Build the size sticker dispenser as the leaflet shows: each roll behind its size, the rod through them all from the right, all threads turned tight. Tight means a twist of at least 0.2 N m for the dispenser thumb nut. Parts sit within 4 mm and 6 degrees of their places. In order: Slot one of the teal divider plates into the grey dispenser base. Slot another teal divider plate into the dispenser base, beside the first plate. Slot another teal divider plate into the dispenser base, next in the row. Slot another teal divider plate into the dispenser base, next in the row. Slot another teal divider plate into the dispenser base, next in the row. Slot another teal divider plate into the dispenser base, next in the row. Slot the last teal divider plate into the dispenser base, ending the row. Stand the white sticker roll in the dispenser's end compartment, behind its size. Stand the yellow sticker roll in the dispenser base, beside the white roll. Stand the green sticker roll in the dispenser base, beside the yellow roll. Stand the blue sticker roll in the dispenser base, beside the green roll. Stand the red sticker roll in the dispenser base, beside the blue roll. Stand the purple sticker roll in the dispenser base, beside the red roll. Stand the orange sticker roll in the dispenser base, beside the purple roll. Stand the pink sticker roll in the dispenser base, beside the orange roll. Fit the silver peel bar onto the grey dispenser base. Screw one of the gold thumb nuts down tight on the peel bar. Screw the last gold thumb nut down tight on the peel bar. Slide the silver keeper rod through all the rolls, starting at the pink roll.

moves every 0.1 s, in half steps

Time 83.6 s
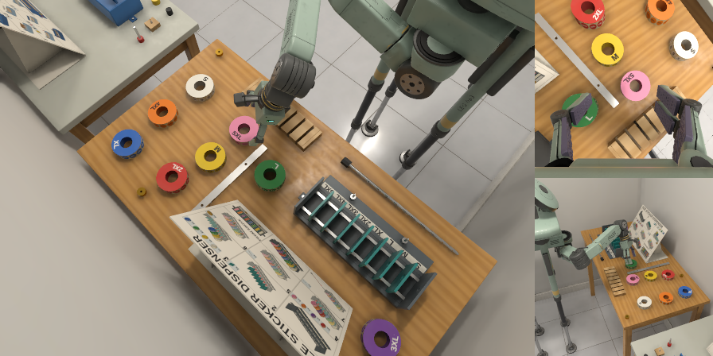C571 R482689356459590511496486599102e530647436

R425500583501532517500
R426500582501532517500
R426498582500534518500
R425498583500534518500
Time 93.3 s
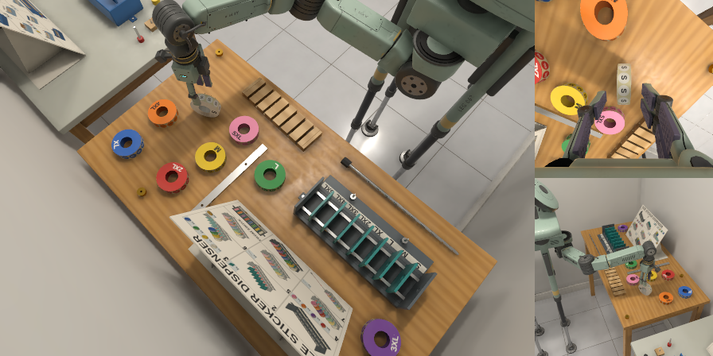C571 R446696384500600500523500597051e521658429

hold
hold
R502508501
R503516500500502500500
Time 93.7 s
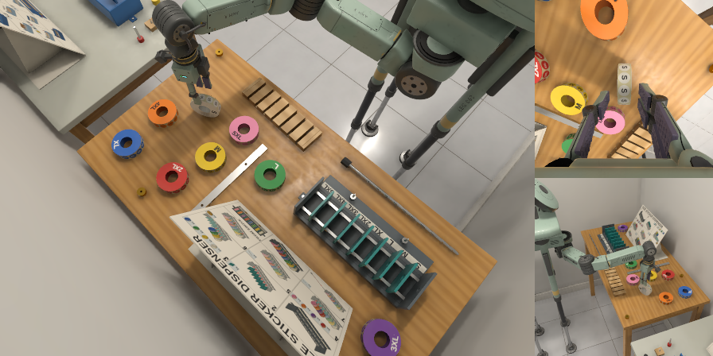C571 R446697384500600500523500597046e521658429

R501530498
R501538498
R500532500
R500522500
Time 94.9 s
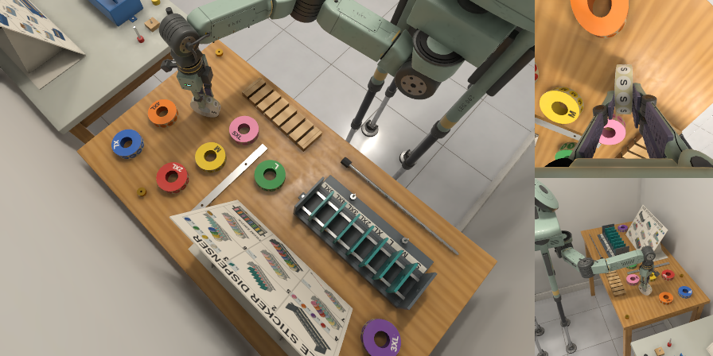C571 R446705384500600500523500597025e521662432

hold
hold
hold
hold
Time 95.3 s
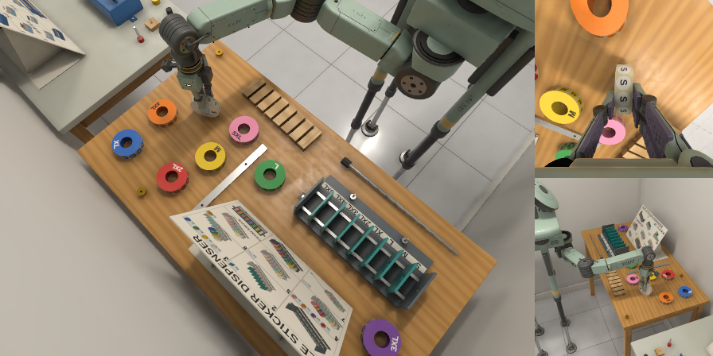C571 R446705384500600500523500597025e521662431

hold
hold
R500486500
R504472498
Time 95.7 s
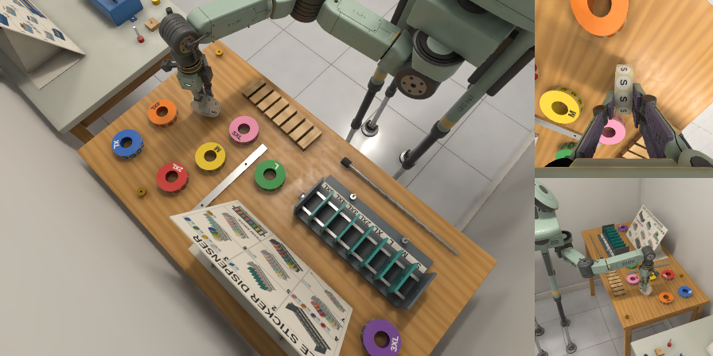C571 R446705384500600500523500597025e521662431

R516464484500498500500
R530464470500494500500
R550466453501488498500
R563468441501484498500
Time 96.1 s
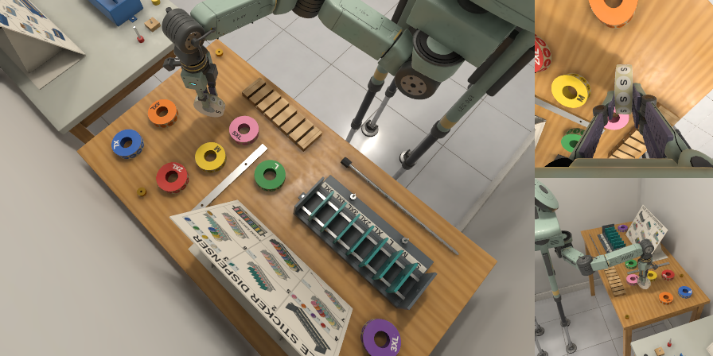C571 R453697377500600500519500598025e522658431

R571466431500484500500
R573466428498484499500
R572468430498484499500
R573466428498482499500
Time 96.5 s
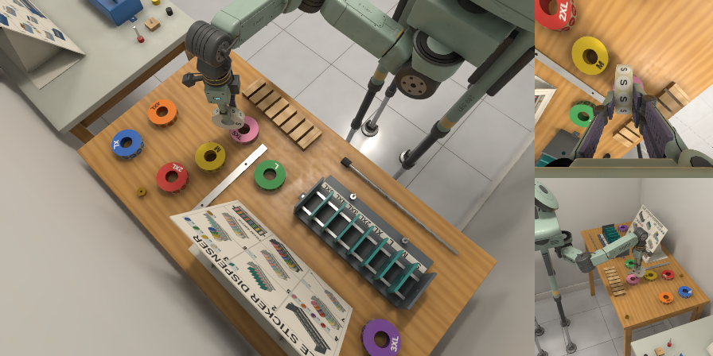C571 R469689362499600500506500600025e523653430

R572466430500484497500
R572466430500484497500
R575468427500482500500
R575470427500482500500
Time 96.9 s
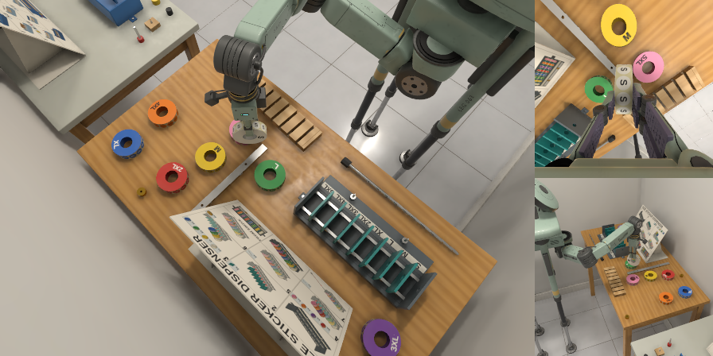C571 R483683349500600500495500600025e523648425

R576470425498482499500e488484458
R575474427498484499500
R576478428498484499500
R576480428500482500500
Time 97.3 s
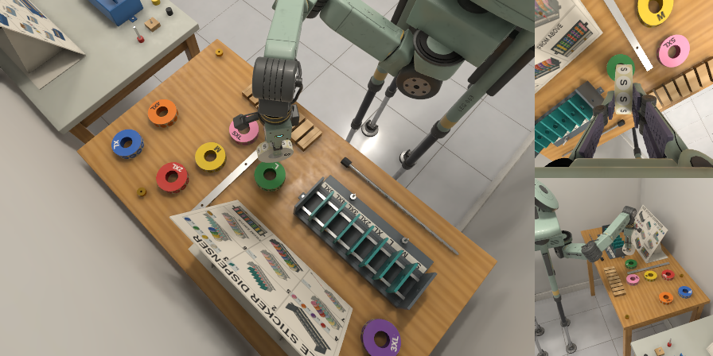C571 R502677331499600500481500598025e521643415

R575484427500482500500
R575486427500484497500
R576490425498484499500
R576492425498482499500
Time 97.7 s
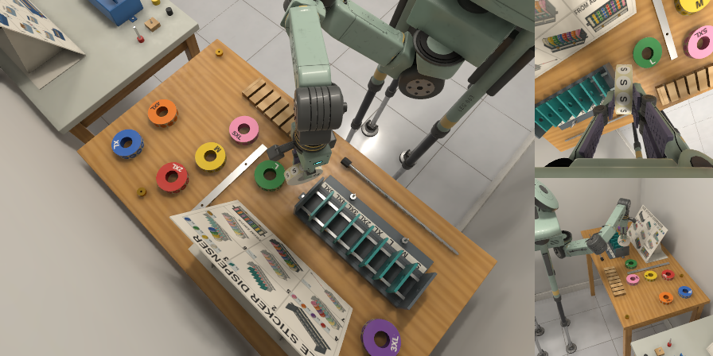C571 R519674314500600500468500595025e520638401

R576496428500482500500
R577498427500484500500e491506417
R576502425498484499500e488522409
R575506427498484499500e498514412
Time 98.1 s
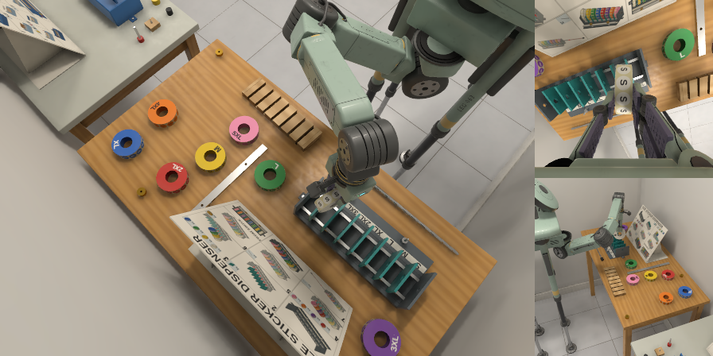C571 R536673298500600500456500590025e518639382

R573508428500484500500
R577508427500482500500
R576510425497484500500
R576512425497484500500
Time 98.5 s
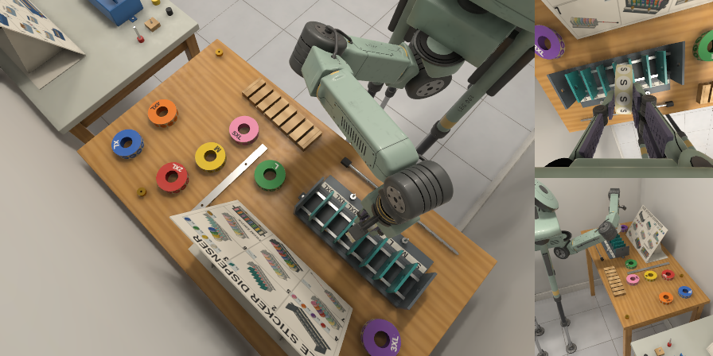C571 R553676282500600501445499583025e522638363

R575512427498484499500
R576512428498482499500
R577512427497482500500
R573512428497484500500
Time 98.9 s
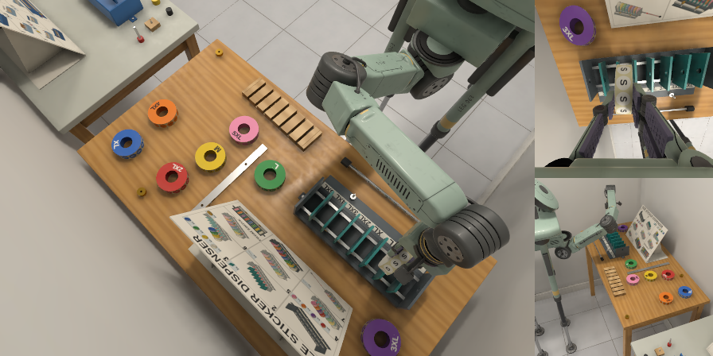C571 R570678265500600501434500575025e531638344

R563510438500486500500
R551510449500488500500
R533512467
R514516486497498500500
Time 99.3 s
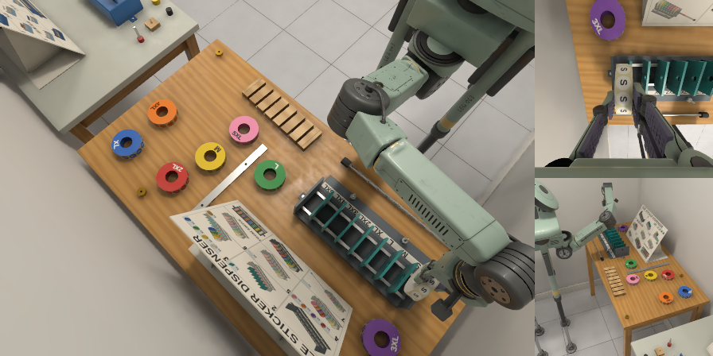C571 R581681254500600501428499569025e540640332

R503510497
hold
hold
hold
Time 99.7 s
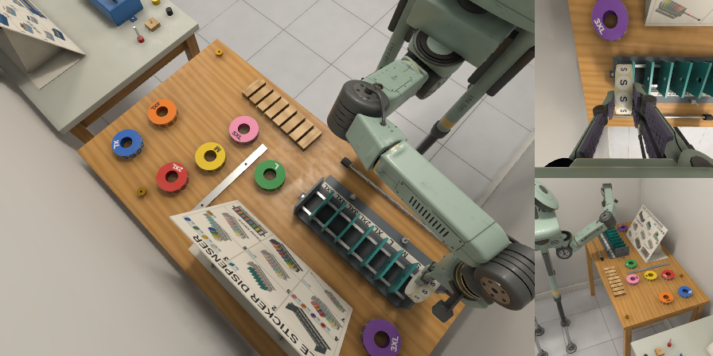C571 R582682254500600500428500569025e540640332

R500508500498500499500
R500522500
R499542502
R500556503
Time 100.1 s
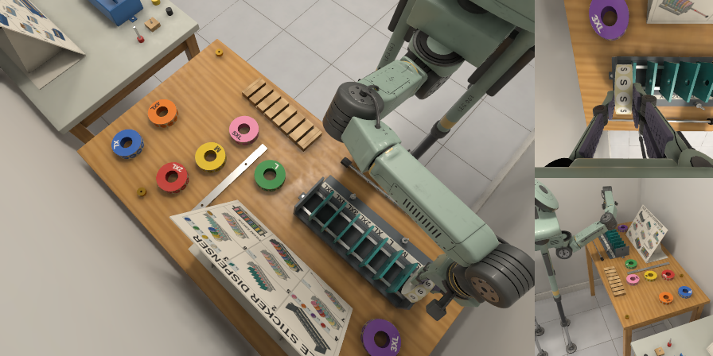C571 R582689254500600499428500569025e538643332

R500558500e483532496
R500556500e485530496
R500540500
R500522500
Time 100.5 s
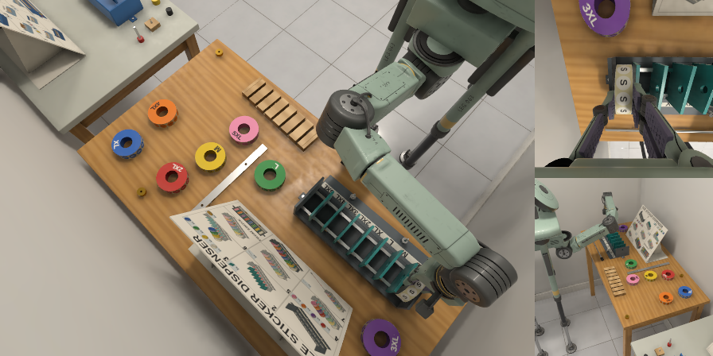C571 R582700254500600499428500569025e535648331

hold
R502504501
hold
hold
R500500500500500500500
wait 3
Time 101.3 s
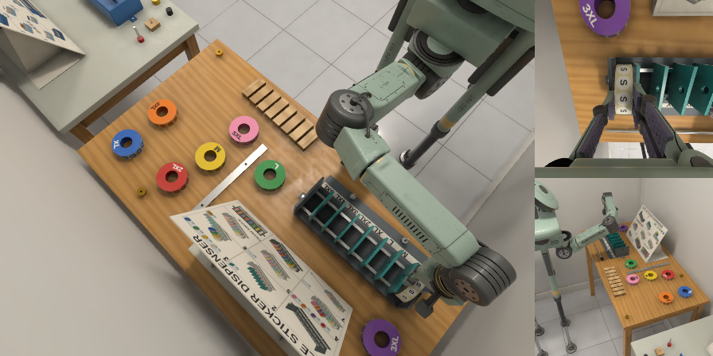C571 R582700254500600499428501569025e534648332

R500500500500500500510
R500500500500500500506
hold
hold
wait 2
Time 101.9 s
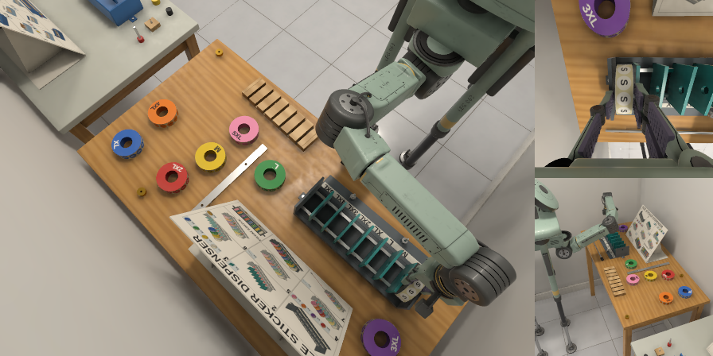C571 R582700254500600499428501569031e534648332

R500486500501500498540
R499472502501500498540
R493456505499500502540
R481450513498504506540
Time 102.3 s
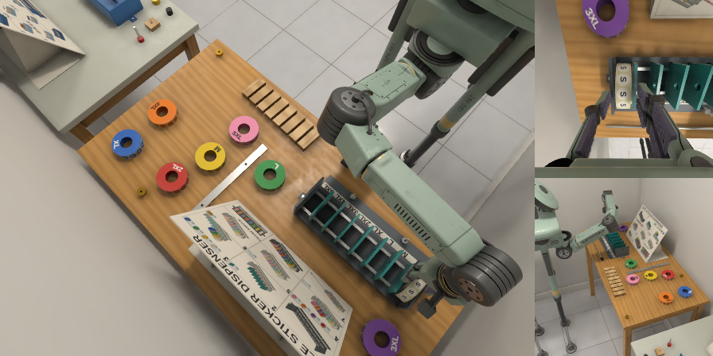C571 R581696254501600499428501569042e535646332

R461470528497510510540e480496527
R440492541496514515540e461508543
R419508552492520519540e456496565
R410512560492522522534
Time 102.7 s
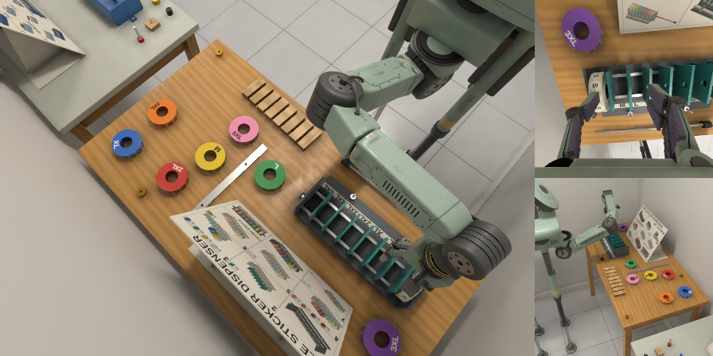C571 R568691263489599495436497577081e528644343

R409512562492522522500e460498576
R406512562491524524500e458516572
R406514562491524524500e464512574
R406514565492522522500
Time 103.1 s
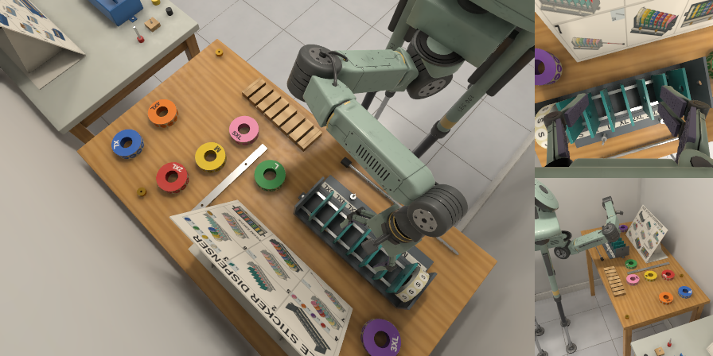C571 R547694277471595491452494587106e519645360

R410510563493520520500
R409512562493520520500
R406514562493520520500
R408512563495518519500
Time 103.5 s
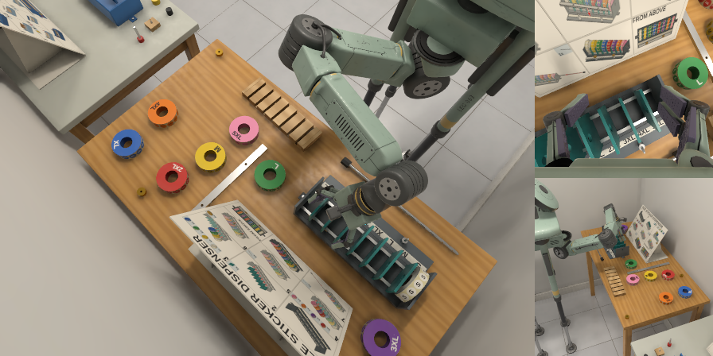C571 R527696291455589490466493594106e516644378

R406512565494518516500
R406512565494516516500
R408512563496514515500
R410512563495512512500
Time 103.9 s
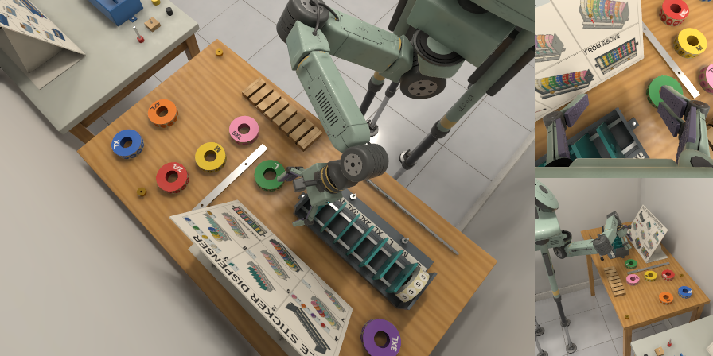C571 R509699303445583492477494597106e515645396

R408514563495512512500
R408512563495510512500
R409512562497510510500
R410512563498510509500
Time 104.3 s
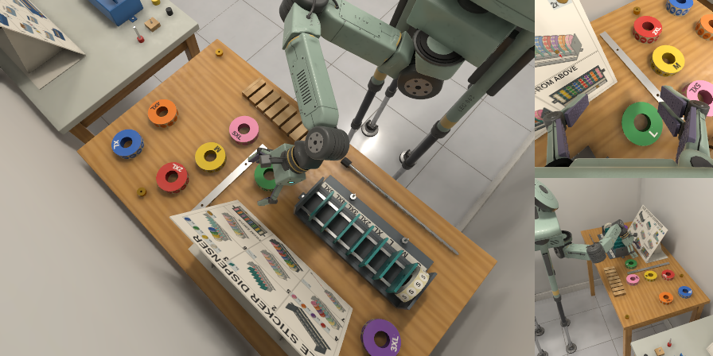C571 R486702319437578495487496599106e517649412

R412512562496508507500
R408512563495508509500
R409512562497508510500
R410512563498508509500
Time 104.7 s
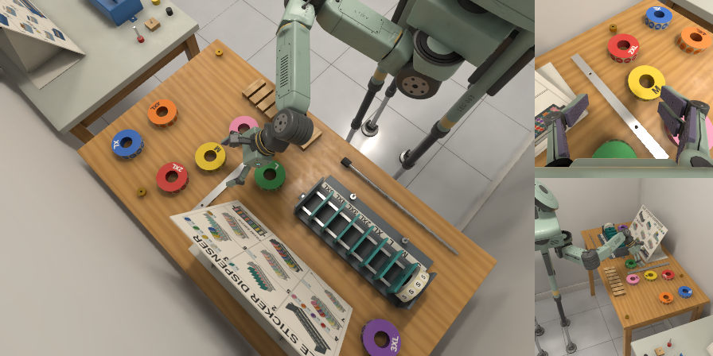C571 R468704331433574497493498600106e520654424

R422512555496506507500
R437512544498504506500
R461516525499502504500
R485520508
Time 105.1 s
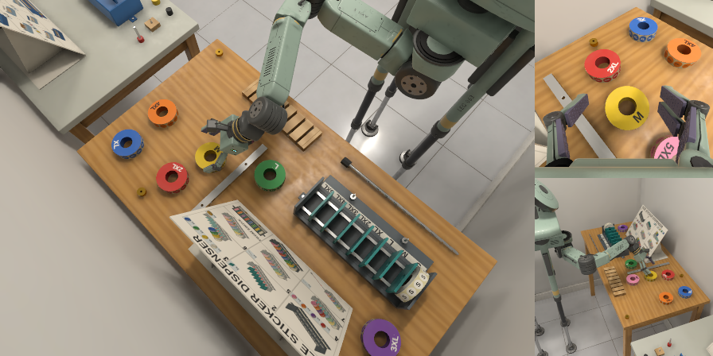C571 R452708342430571498497500600106e521658430

R496516502
hold
hold
hold
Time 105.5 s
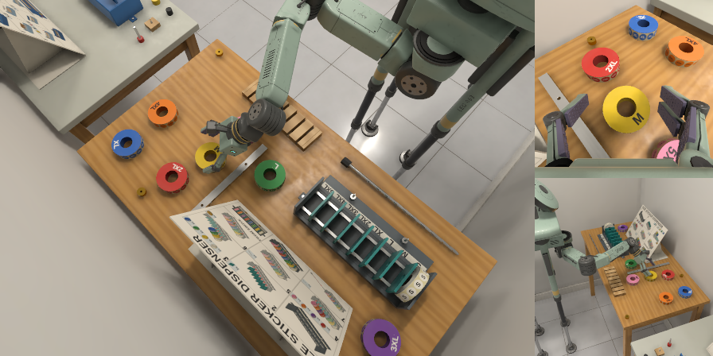C571 R451710343429571498497500600106e521659430

R500508503
R500518506500502500500
R500534506
R500546503
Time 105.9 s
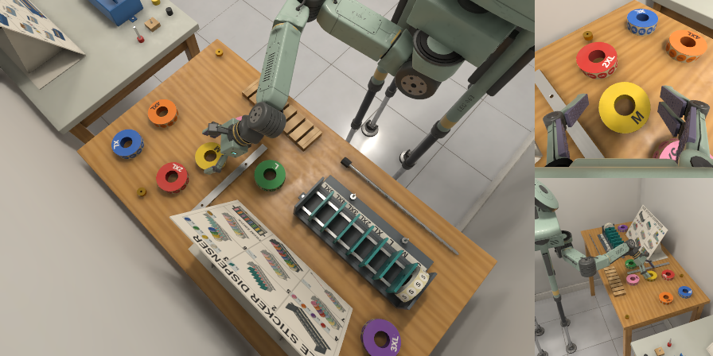C571 R451715344430571499498500600106e521661430

R500542500
R500528500
R502512501
R502504501
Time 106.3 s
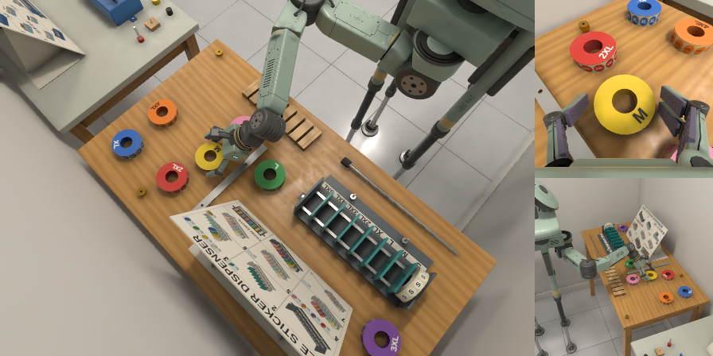C571 R451720344429571499498500600106e520665431

hold
R500500500500500500460
R500500500500500500460
R500500500500500500460
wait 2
R500500500500500500460
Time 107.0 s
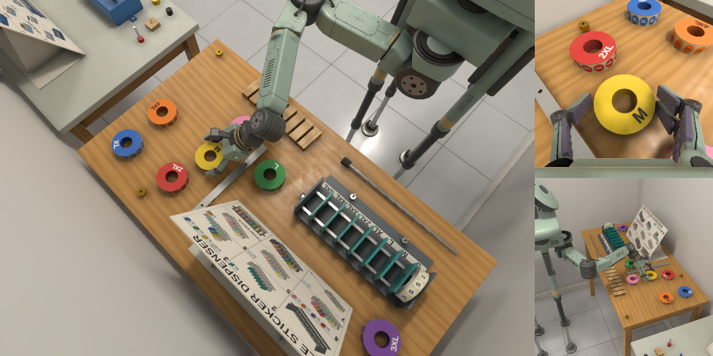C571 R451720344429571499498500600094e520665431

R500500500500500500460
R500500500500500500460
R500500500500500500490
R500500500500500500490
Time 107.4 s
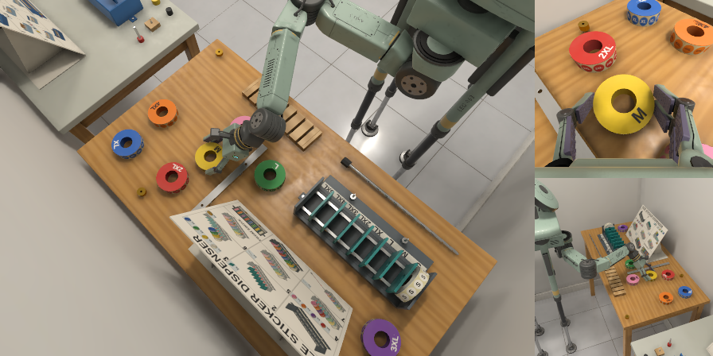C571 R451720344429571499498500600089e520665431

R500500500500500500490
hold
hold
hold
R500486500
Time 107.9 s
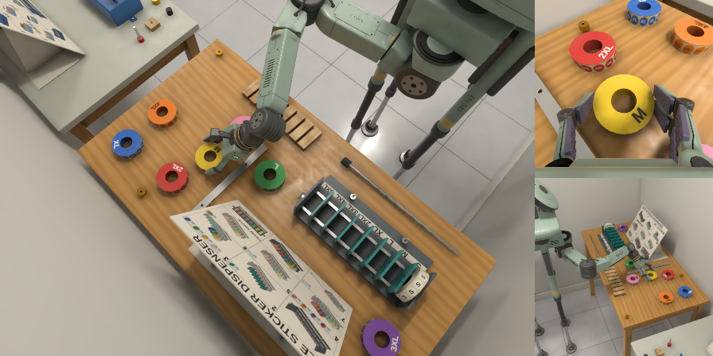C571 R451720344429571499498500600089e520665431

R500472500498500499500
R500464500495504493500
R499464502491508489500
R497478503482518477500
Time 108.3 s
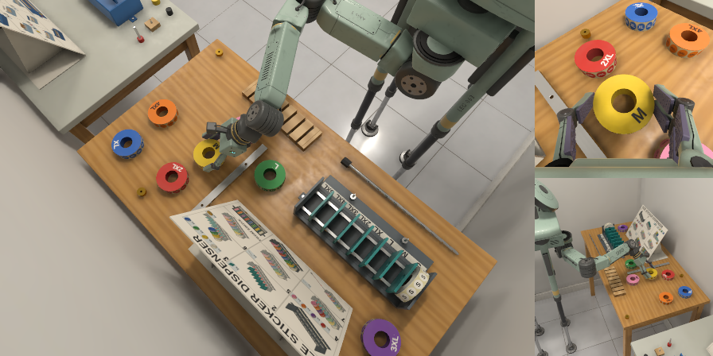C571 R451713344433574498501504600089e521662431

R499492504476526467500
R499498504471530460500
R499498504468532457500
R499496504466534453500
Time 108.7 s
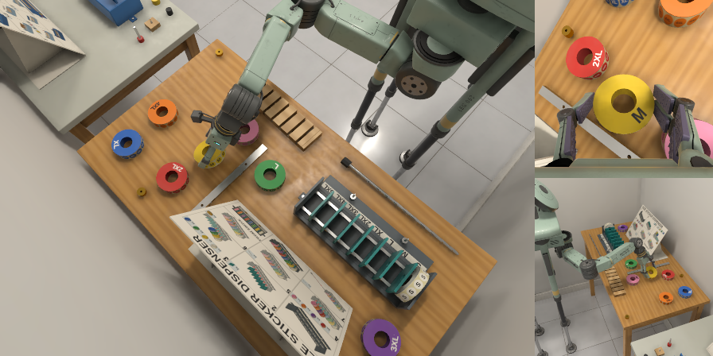C571 R451712345456590493527520594089e519667430

R498494506468534455500
R498496506468534455500
R499496504465536455500
R499494504466534456500
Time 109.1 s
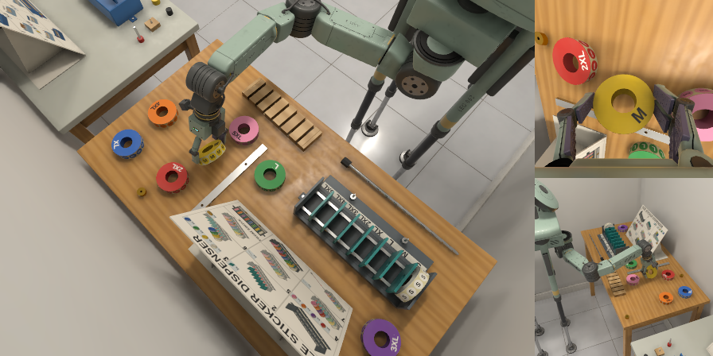C571 R451712346482596479555527579089e517673428

R499494504468534457500
R497494503468534455500
R496494505468534455500
R499494504468532457500
